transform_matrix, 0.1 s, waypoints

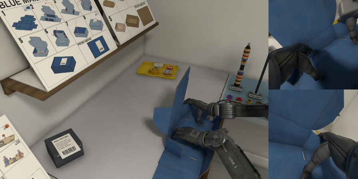R 490 -172 790, 49 3 -87, 82 -37 45, 81, tips 12 -32 89, 17 100 98, 4 100 99, -10 101 95, -24 98 78. L 432 3 789, 34 -26 -90, -93 3 -36, 75, tips 13 2 103, 18 -84 105, 3 -86 105, -11 -86 102, -23 -83 88. Base. Camera 214 721 1507, 48 -69 -54, -82 -57 0
right matrix: 0.305 0.816 0.491 0.490 0.930 -0.366 0.031 -0.172 0.205 0.447 -0.871 0.790; gripper: 0.081; thumb: 0.012 -0.032 0.089; index: 0.017 0.100 0.098; middle: 0.004 0.100 0.099; ring: -0.010 0.101 0.095; little: -0.024 0.098 0.078
left matrix: -0.118 -0.933 0.340 0.432 -0.964 0.026 -0.264 0.003 0.237 -0.359 -0.903 0.789; gripper: 0.075; thumb: 0.013 0.002 0.103; index: 0.018 -0.084 0.105; middle: 0.003 -0.086 0.105; ring: -0.011 -0.086 0.102; little: -0.023 -0.083 0.088
base: 0.000 0.000 0.000

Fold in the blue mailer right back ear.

right matrix: 0.297 0.819 0.490 0.490 0.933 -0.359 0.034 -0.172 0.204 0.447 -0.871 0.786; gripper: 0.080; thumb: 0.009 -0.035 0.085; index: 0.017 0.093 0.100; middle: 0.003 0.100 0.099; ring: -0.011 0.101 0.096
left matrix: -0.105 -0.933 0.344 0.431 -0.965 0.013 -0.261 0.006 0.240 -0.359 -0.902 0.808; gripper: 0.080; thumb: 0.013 0.028 0.094; index: 0.018 -0.095 0.101; middle: 0.004 -0.096 0.102; ring: -0.011 -0.096 0.098; little: -0.024 -0.094 0.081
base: 0.000 0.000 -0.001
